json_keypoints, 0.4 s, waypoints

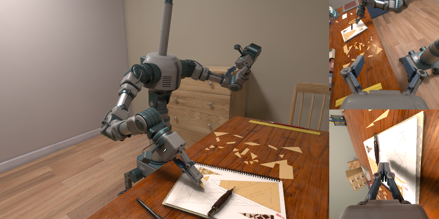R 669 -529 49, 79 6 -61, -60 -5 -80, 0. L 468 88 253, -11 -84 -53, -93 27 -23, 96. Camera 959 -952 395, -66 70 -28, 73 68 -3
{"right": {"points": [573.7, -536.1, 122.0, 674.9, -528.3, 57.3, 662.8, -529.2, 41.4]}, "left": {"points": [481.2, 189.1, 316.8, 413.7, 104.2, 239.3, 522.0, 72.7, 266.2]}}

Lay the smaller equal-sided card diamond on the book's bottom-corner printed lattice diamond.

{"right": {"points": [573.0, -537.1, 113.2, 673.7, -529.5, 47.5, 661.4, -530.5, 31.7]}, "left": {"points": [481.2, 189.1, 316.6, 413.8, 104.1, 239.2, 522.1, 72.7, 266.2]}}
